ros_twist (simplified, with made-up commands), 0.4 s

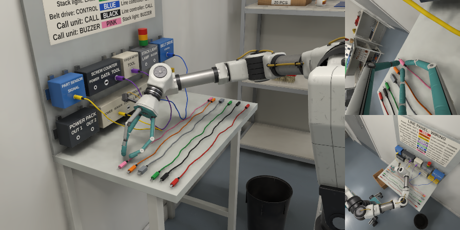R 629 84 34, -7 77 -64, 5 -64 -77, 18, tips 0 -15 199, 13 8 200, -13 8 199. Base. Camera -56 759 584, 54 -73 -41, -81 -58 -4

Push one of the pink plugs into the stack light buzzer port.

twist: {linear: {x: -0.001, y: 0.004, z: 0.000}, angular: {x: 0.00, y: 0.00, z: 0.00}}
gripper: {position: 0.018}
thumb: {thumb_x: 0.000, thumb_y: 0.000, thumb_z: 0.000}
index: {index_x: 0.000, index_y: 0.000, index_z: 0.000}
middle: {middle_x: 0.000, middle_y: 0.000, middle_z: 0.000}
cmd_vel: {linear: {x: 0.000, y: 0.000}, angular: {z: 0.000}}
